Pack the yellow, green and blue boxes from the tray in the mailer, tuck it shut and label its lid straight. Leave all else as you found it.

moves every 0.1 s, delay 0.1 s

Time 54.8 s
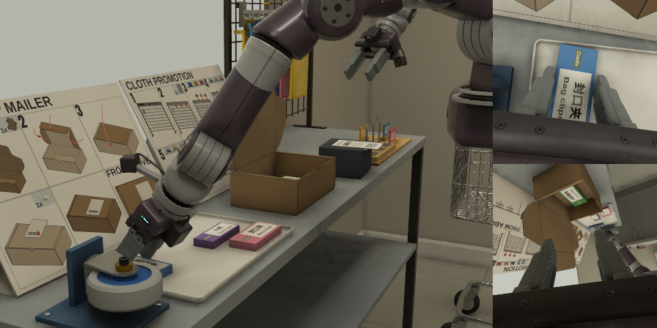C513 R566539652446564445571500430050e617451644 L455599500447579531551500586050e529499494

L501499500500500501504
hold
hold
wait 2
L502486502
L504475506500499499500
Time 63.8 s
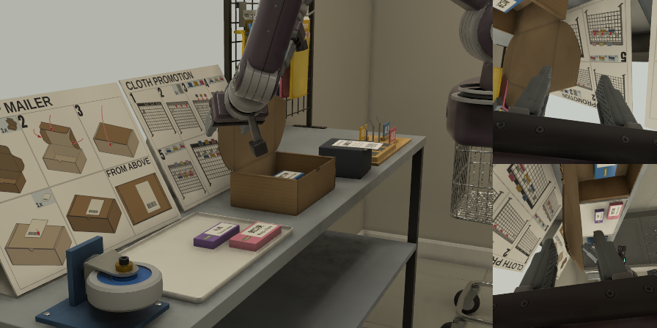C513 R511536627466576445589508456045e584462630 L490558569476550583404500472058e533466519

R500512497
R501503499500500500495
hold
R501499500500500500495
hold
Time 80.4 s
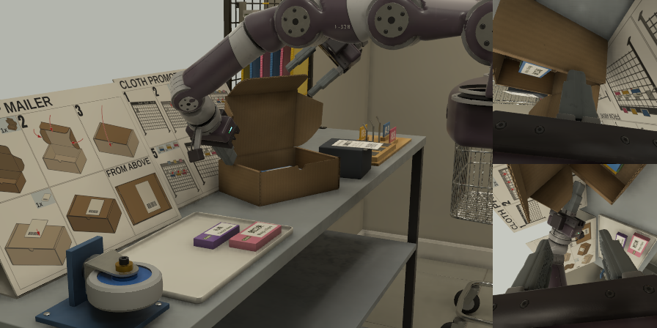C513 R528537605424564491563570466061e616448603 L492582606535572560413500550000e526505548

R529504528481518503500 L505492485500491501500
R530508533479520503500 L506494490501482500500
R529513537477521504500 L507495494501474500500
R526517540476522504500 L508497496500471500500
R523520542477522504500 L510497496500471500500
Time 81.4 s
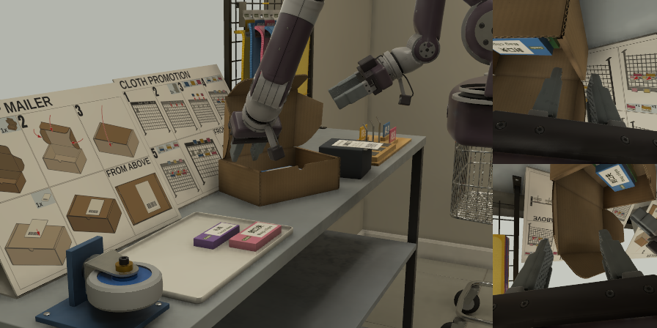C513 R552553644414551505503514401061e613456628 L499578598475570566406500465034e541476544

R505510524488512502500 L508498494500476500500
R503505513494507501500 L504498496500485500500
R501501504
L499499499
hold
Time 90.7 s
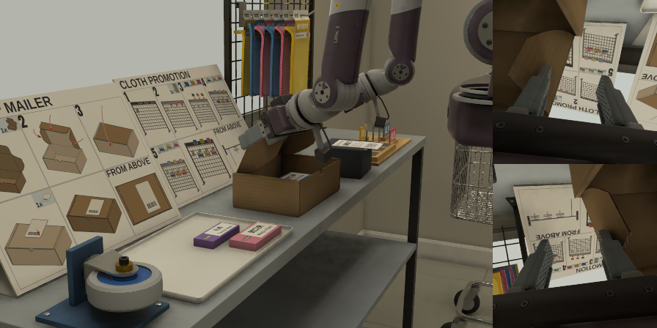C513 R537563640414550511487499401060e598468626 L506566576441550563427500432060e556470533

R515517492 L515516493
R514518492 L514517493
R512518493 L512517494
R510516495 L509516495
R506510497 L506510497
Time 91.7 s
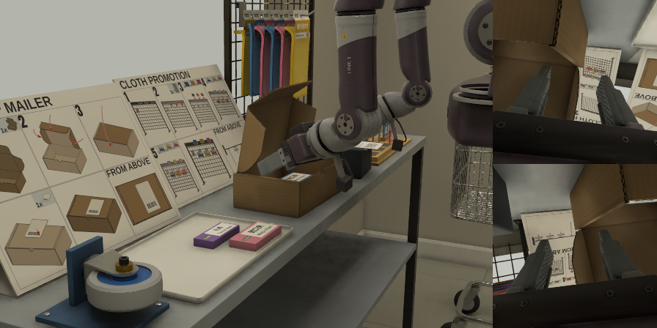C513 R545575635414550511487500401061e595478628 L514578572441550563427500432060e553480533

R500490502505490500488 L496493497497510504474
R499479504511480499500 L492487495493521509500
R498471506516471499500 L489481493490530513500
R498467508519464499500 L486478491488536516500
R498467509521461498500 L485478491486539518500
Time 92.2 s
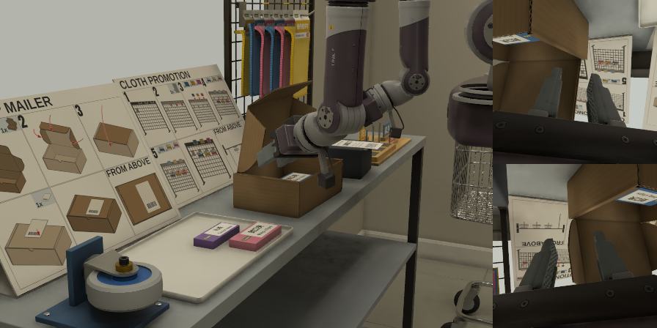C513 R544568636414551496513515402049e601471633 L511573571454550573412485455034e550476525

R496470509522461498500 L485478494485540518500
R492474510522461498500 L485477498485540517500
R489478510522461498500 L484477502486540517500
R483482509522461498500 L484477509486540517500
R478486508521462498500 L485477515486538517500
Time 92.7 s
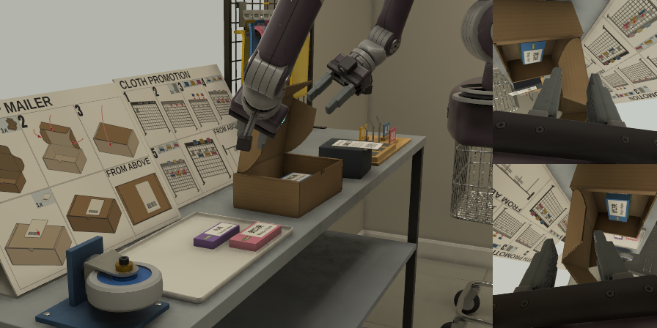C513 R541553641432563462572546447049e605459637 L503561569494562578417454531034e544467520

R477491506518468499500 L487479518488532514500
R480495504514476499500 L490483517491525511500
R489497502508487500500 L495490510496514506500
R497498500 L499496502499505502500
L502498499
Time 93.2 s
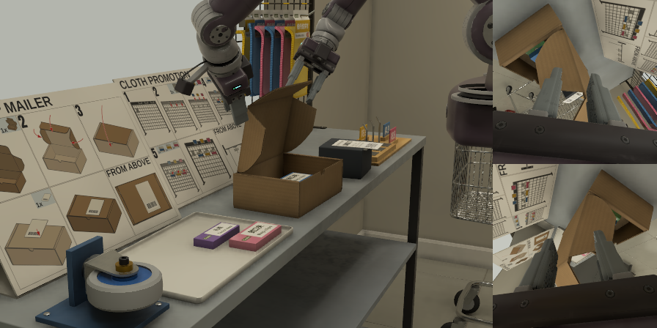C513 R530549645457577454586550504049e596461637 L496552577516577562457449575034e540466528

hold
R501499500500500500500
hold
R499503497 L502503504
R496510491 L505510510
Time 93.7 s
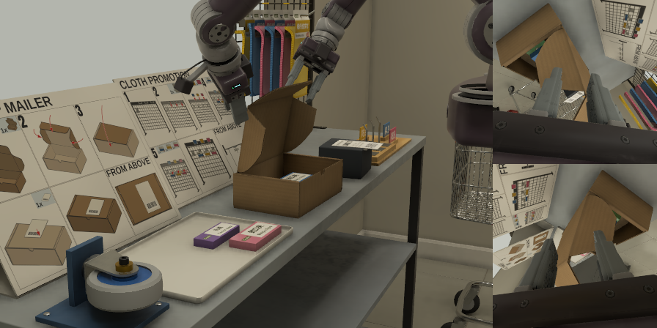C513 R530549644457577454586551504049e595461637 L496552577517577561458449575034e540466528

R495514488 L507512513
R496512487 L508510511
R499507486 L508506509
R501503486500500500500 L507502507
R501501486 L507500505
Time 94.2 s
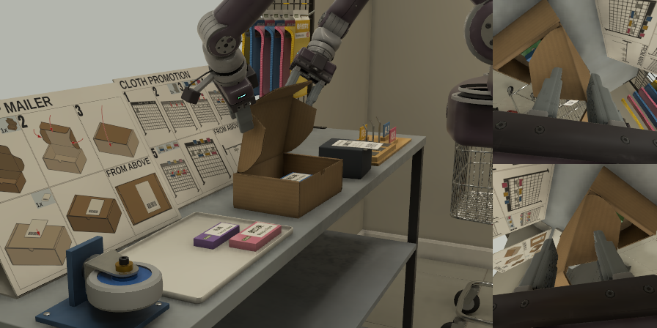C513 R528555639457577454586551504049e593463635 L499557583517577561458449575034e540468532

R499501486 L506500504
R497500487 L505500504
R496499487 L504499505
R497499490 L503499504
hold
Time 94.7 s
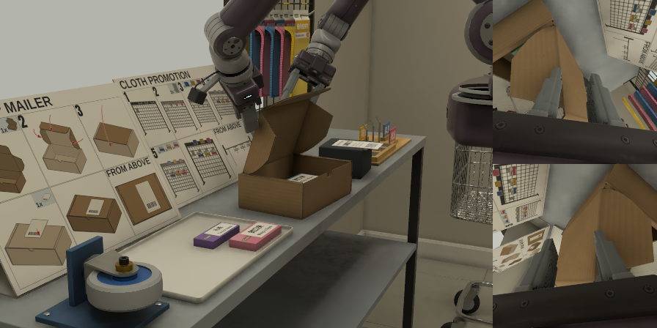C513 R527556632457577454586551504049e592462632 L501558586517577561458449575034e541467533

hold
hold
R505496507 L496496491
R510493516499501500487 L490492482501499499500
R514490519498504500500 L490489477502494498503
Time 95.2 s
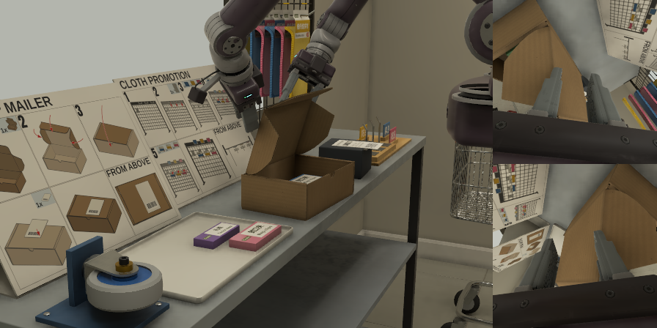C513 R527555632457577454586550504049e592462632 L501557585517577561458449575034e541467533

R516488517495509500500 L496488476504487495500
R518487506490519501500 L507487478508477490500
R520487495485529502500e512493498 L517488481512468486500e522487479
R521488490482534502500e526487489 L522491483513463485500e514494488
R521490489482535502500e515495491 L522494485513462484500e528488486
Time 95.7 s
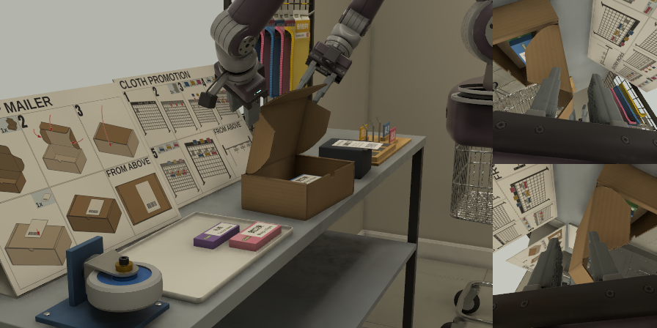C513 R535549637443570456582550473036e601456634 L501551573504567574429450550037e546462523

R520495489481535502500 L522497489513462484500
R520500491481535501500 L522502493513463484500
R519506491481535501500 L521507496513463484500
R518512492482534501500 L519511498513464485500
R515515495486528501500 L515513499511469487500e507506513
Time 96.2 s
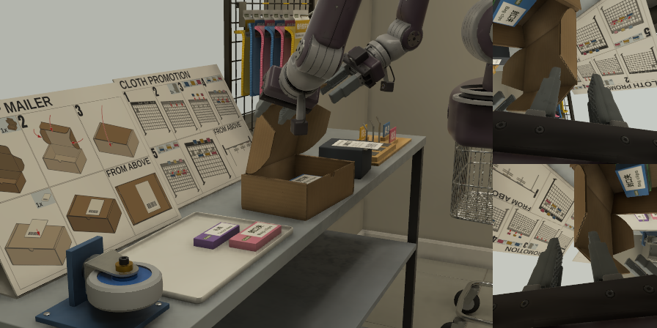C513 R546548632419556481541531414036e610452627 L513551568465553578407472477037e561458519

R511514497490521501500 L510512500508476491500
R506509499494512501500 L504508501505486495500
hold
Re513502488
L501499499
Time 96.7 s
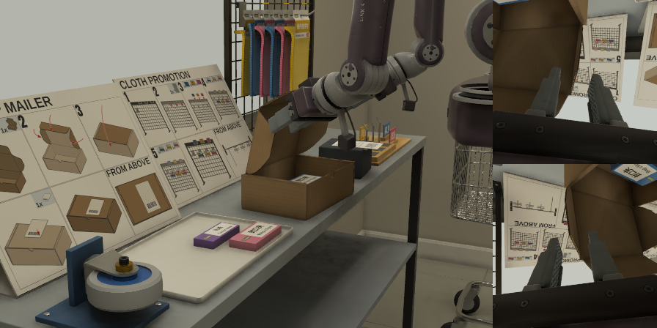C513 R551554630415552499510515402036e608457625 L517557568446550568419490442037e564460524

Re509502492 Le499500500
hold
hold
R493503500500498498500 L495502506499500499500
R485507501500496497500 L490507513499500498500
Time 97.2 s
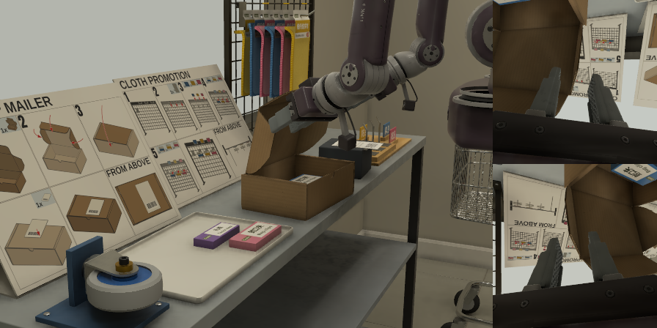C513 R551554630415552499510516402036e611457622 L517556568446550568419490442037e563460524

R481509501499496497500 L487509517499500498500
R481510500499497497500 L487510516499499498497
R482510499500498499500 L489510515
R484510499500499500496 L490510513500500499496
R486510498 L491509512
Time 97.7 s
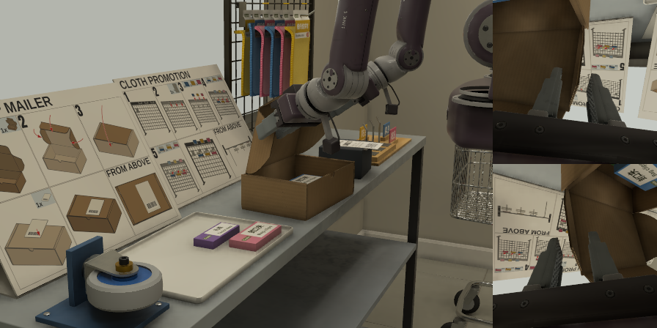C513 R541559631418556494517514402036e604461624 L511562576447553566419492442034e559464530

R487509498500500500496 L492508511500500500496
R493505499 L495504507
R499501499501500500496 L500501502499500500496
hold
R501498500500500500496 L502498499500500501496
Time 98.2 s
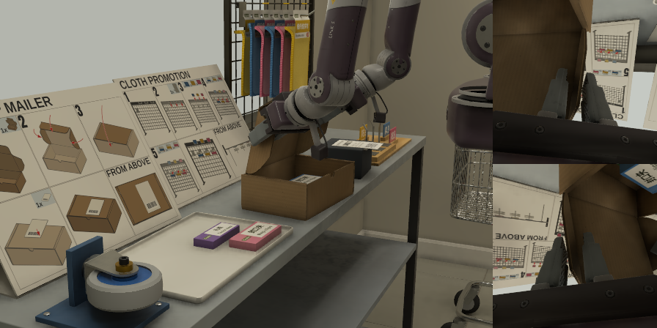C513 R535563630418556493517514403024e599465624 L507566581448554566419492442022e556468534

R501499500
R501500500500500500496 L500499500500500500496
hold
R501499500500500500496 L500499500500500500496
L501499499
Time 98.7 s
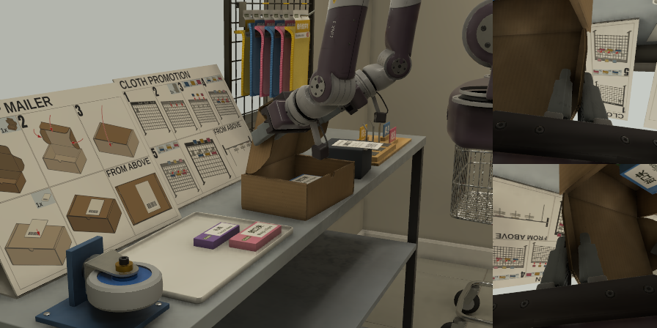C513 R535563630418557493517514403016e599465624 L507565581447554566419492442014e556468534

R501499499500500500497 L501499499501500500497
hold
R500499499500500500497
hold
R500499499500501501500 L501500501500499500497
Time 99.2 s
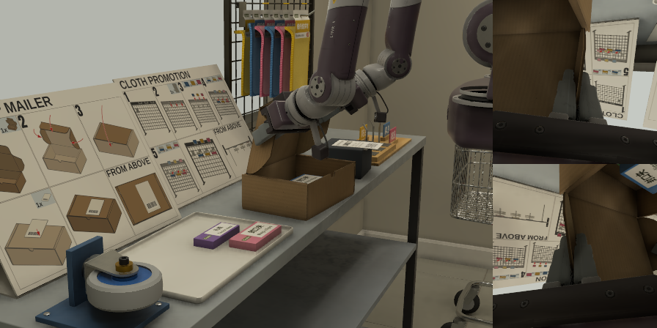C513 R535563630418557494517514403007e599465624 L507565581447553566419492442007e556468534

R497499500498508501500 L500499503501494500500
R493498502496514502500 L499499505502489499500
R491498503496518503500 L498498508503486498500
R490499502496519503500 L498498508503485498500
R490499502495519503500 L498499508503486499500
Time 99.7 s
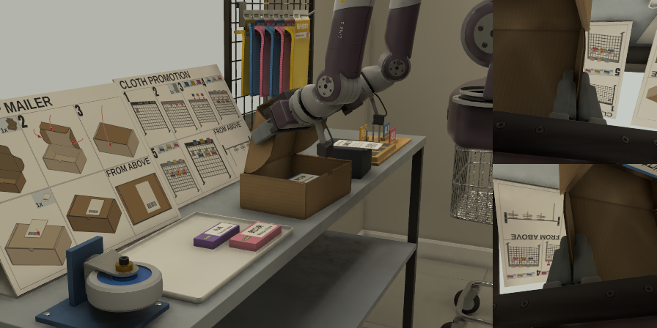C513 R533563632417555508498511401007e598466619 L506565582438553558429495430007e559468538

R489499501495518503500 L498499508503486499500
R489500501495518502500 L498499508503486498500
R489500501496518502500 L498499509503486499500
R489500501496518503500 L499499510503486499500
R489500501496516503500 L499500509503488499500
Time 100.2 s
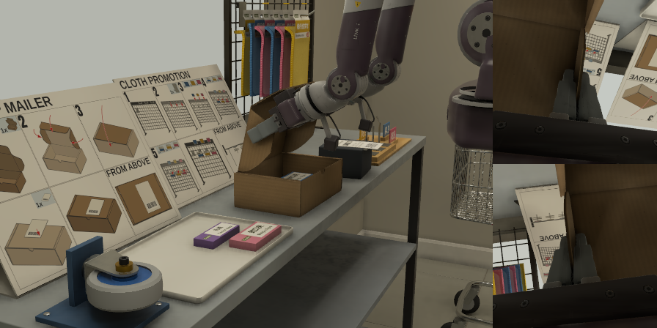C513 R527563634422553534461502408007e593468609 L503565586425553540453499412007e564469547

R493500499497509501500 L501500506502494499500
hold
hold
hold
R502502496503498505500 L505501501502501505500
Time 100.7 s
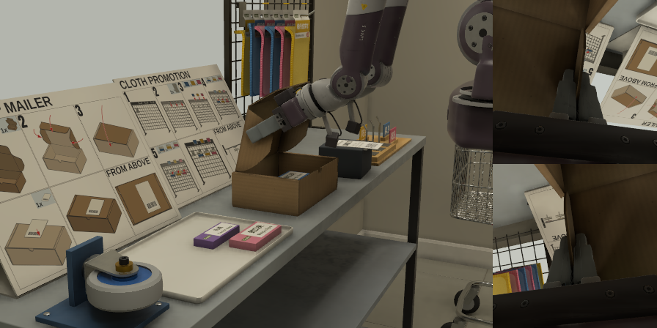C513 R525563635427553544447497416007e590469605 L503565587421553531465502406007e565470552

R505503495505499509500 L508504499505501510500
R507504494506499511500 L509504499506502511500
R507504494506499512500 L510505498506502511500
R508505493506498512500 L510506498506502511500
R507505493506498511500 L509506498505501511500
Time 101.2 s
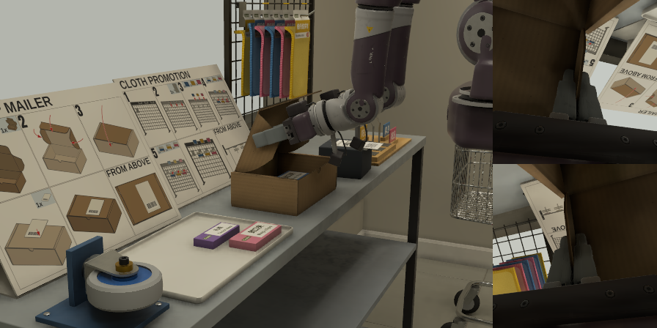C513 R528565633420535548447496415007e588477603 L506568586413534535464504407007e566479554

R507505494506499511500 L509506498505501511500
R507506494506499512500 L509507499506501512500
R506506494506499512500 L509507499506501512500
R506506494506499511500 L509507498505501511500
R506506494506499511500 L508508498505501511500
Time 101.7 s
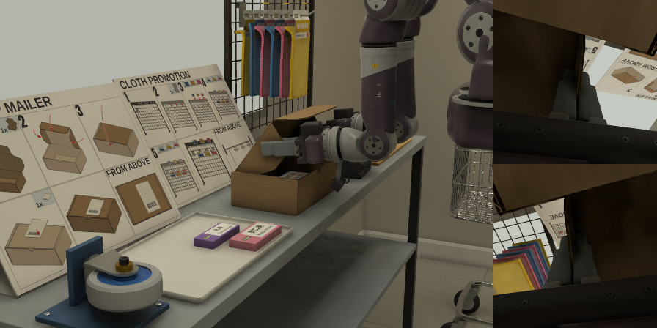C513 R531569631415512551448494415007e585493601 L509571584408511537463507407007e566494558

R506506494506498511500 L508507499505501511500
R503503495 L506505499503501507500
R501500496501499502500
hold
hold
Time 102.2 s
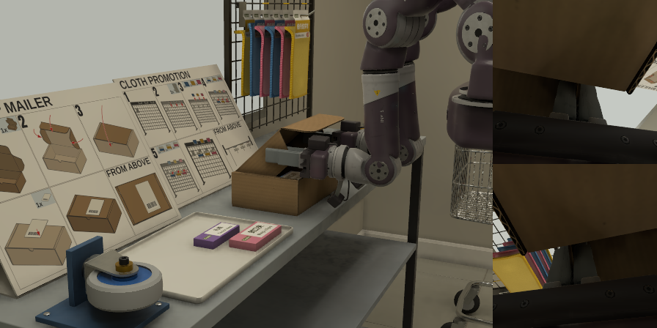C513 R533571630414498551449493414007e584505600 L511573583407497538462508408007e567506560

R499498497501499500517
hold
L502500501499501500500
R501499499500499500500
R503500499
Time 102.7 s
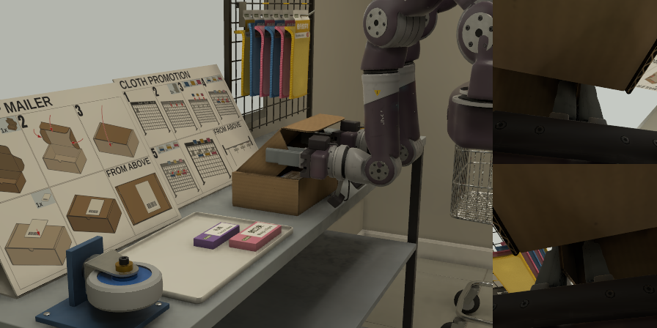C513 R533571630414498551449494414024e584505599 L511573584408497538462507408007e567506560

R509499496499497499500 Le503500497
R517499491498495496500
R523498489496492492500
R525497490495490487500
R525493499494489483500
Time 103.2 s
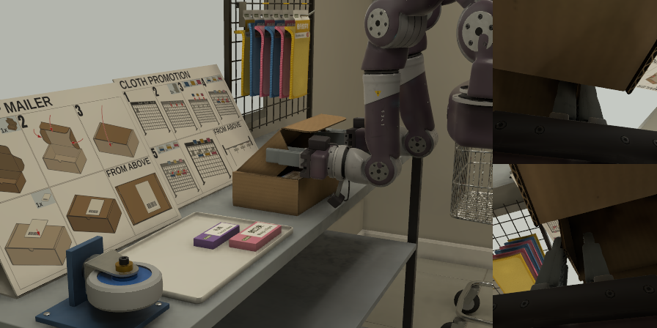C513 R541571626410508542457494410024e586501600 L511573584408497539461507408007e567506559

R523490508494488482538
R519484516497488482500
R513477519502486484500
R505465514513482486500
R497455504523477488500
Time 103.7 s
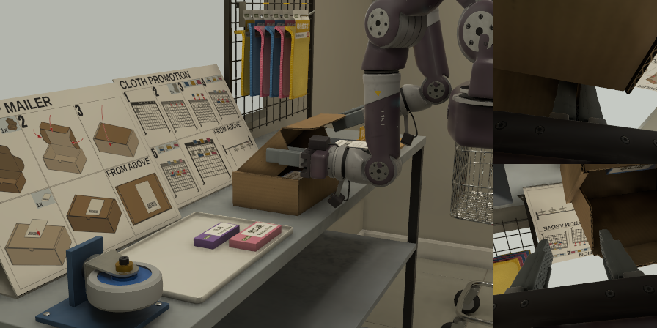C513 R551562632410538521479503402062e597476620 L511573584408497539461507408007e567506559

R488459487528474489500
R482469471530474489500e516462473
R477479456530473490500 L501500500499500500506
R472486446529472490500 L503500505498502501506
R467490442529472489500 L506498509498504503506
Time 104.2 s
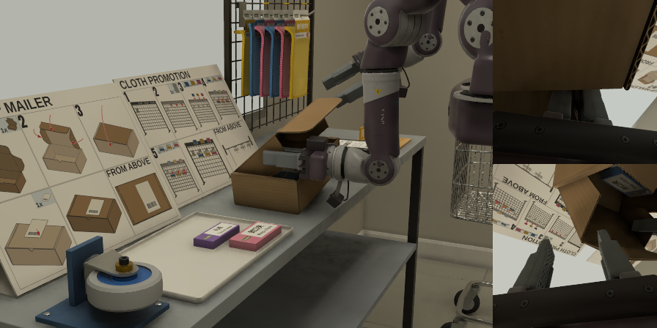C513 R545546620415552503529553420062e611451613 L510574582407499537463509407013e567506558

R471489447528474489500 L503500501499501502497
R480487458524478492500 L501499500500501501497
R488487471518483494500 L501499499500500500497
R494491485509491496500 L501499499500500500500
R498496494
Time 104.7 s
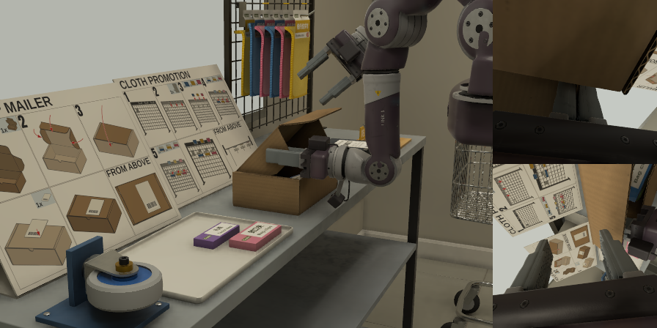C513 R533540598424565497562571466062e612445600 L511574584408498538462507408007e567506559

R500498498500499500500
hold
hold
hold
L501499499501500500517
hold
